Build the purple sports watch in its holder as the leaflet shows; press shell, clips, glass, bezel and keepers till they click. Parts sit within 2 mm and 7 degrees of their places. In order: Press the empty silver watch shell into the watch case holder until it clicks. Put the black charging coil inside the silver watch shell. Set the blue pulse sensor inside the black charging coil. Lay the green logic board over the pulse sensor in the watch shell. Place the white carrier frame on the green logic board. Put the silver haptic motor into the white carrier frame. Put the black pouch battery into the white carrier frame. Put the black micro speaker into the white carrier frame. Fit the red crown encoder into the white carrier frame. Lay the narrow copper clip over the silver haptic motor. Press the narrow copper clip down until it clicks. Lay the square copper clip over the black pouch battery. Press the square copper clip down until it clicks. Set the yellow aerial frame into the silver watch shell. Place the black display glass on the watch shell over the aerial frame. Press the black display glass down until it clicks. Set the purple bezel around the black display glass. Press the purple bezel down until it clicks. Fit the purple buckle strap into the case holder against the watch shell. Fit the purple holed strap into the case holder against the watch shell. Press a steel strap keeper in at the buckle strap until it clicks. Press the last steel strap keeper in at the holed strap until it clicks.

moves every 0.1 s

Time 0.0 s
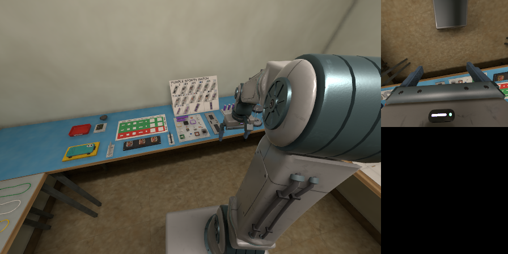C544 R552621354500600500401500488110e537520278

hold
B504500500
B514500500
B528500500
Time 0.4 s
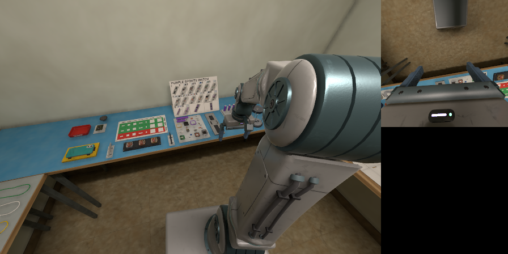C544 R552621355500600500401500488110e538520278

B542500500
B553500501
B561500501
B565500501
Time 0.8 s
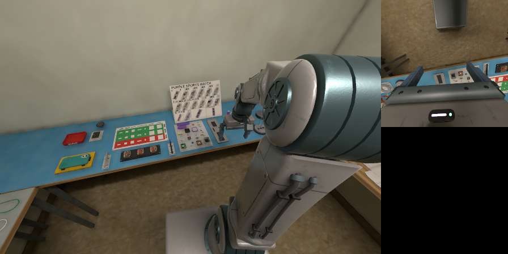C544 R552621354500600500401500488110e538520275

B565500501
B562500501
B555500500
B546500500
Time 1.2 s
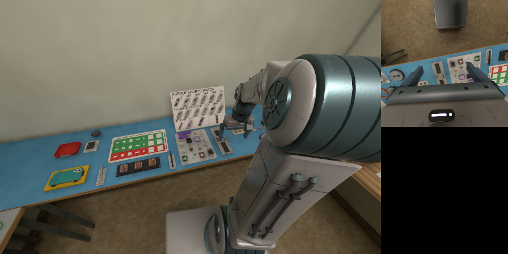C544 R552621354500600500401500488110e538520275

B533500500
B519500500
hold
hold
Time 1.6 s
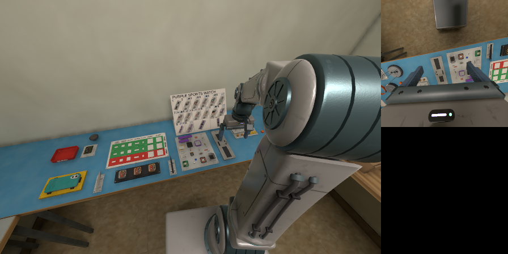C544 R552621354500600499401500488110e538520278

hold
hold
hold
hold
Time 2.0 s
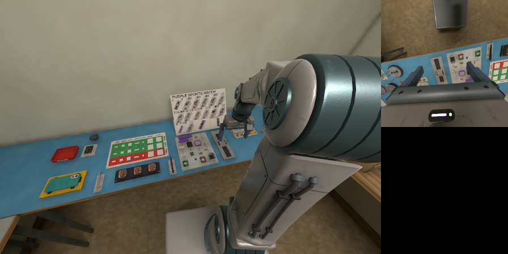C544 R552621354500600500401500488110e537520278

R497508503500508500460
R493517507500516500460
R490523510500520500460
R490524511500520500480
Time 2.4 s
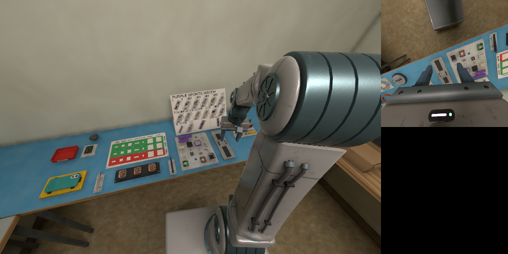C544 R549628357500600500400500509051e537521283

R490525510500520500500
R490526510500520500500
R489526511501520500500
R489526511501521500500
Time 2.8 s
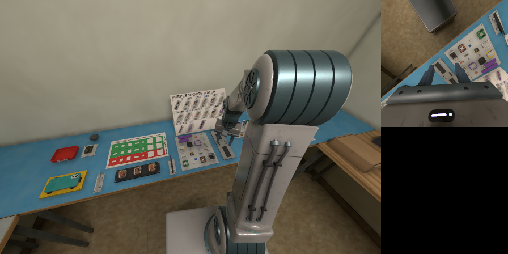C544 R545638361500600500407500537051e536523293

R489525510500521500500
R489525510500520500500
R490525511500520500500
R490526511501520500500
